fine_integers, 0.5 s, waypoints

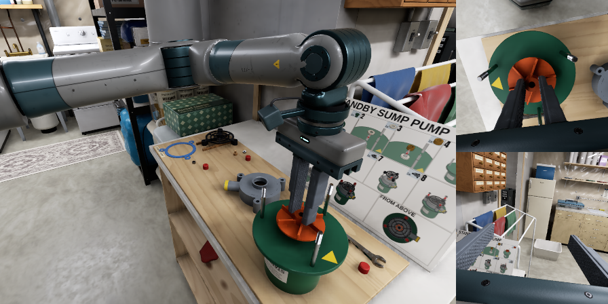R 520 -382 536, 98 19 -7, 18 -98 -3, 128. L 576 -84 179, 0 0 -100, 3 100 0, 24. Base. Camera 298 -293 491, 44 74 -50, 86 -52 -1
51956,-38231,53638,-21891,-1695,-20313,12800,57569,-8397,17950,-452,-31369,-15,2356,0,0,0

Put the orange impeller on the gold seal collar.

51992,-38197,53637,-21901,-1701,-20310,12800,57613,-8365,17944,-16252,-26829,-58,41,2,-9,-5
